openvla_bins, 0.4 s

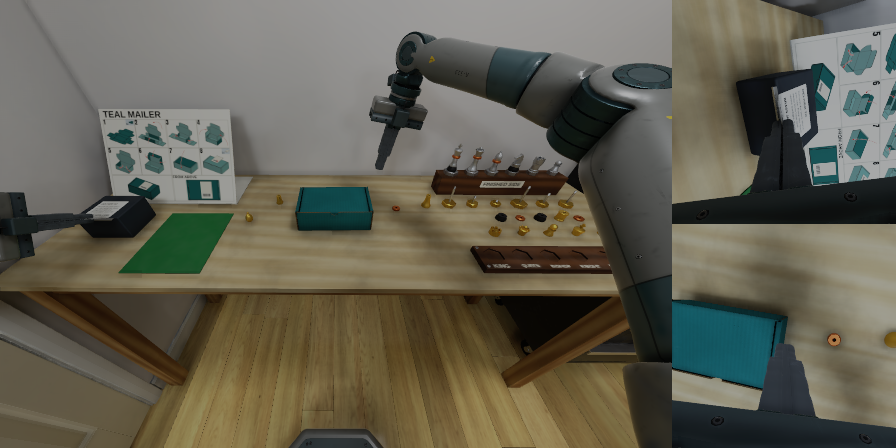R 127 -173 649, -18 72 67, 98 13 13, 0. L -641 -14 570, 0 -13 99, 0 -99 -13, 0. Base. Head 0 40. Camera 451, 0 -76 -65

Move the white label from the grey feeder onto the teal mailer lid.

128 128 128 128 128 128 0 128 125 126 128 128 128 0 128 128 128 128 128
